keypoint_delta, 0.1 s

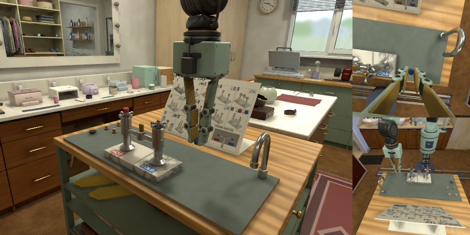R 67 231 583, 3 100 0, 77 -2 -63, 19. Camera 1257, 1 30 95, 100 -4 0

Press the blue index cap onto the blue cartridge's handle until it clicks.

R452473533502499494487501507
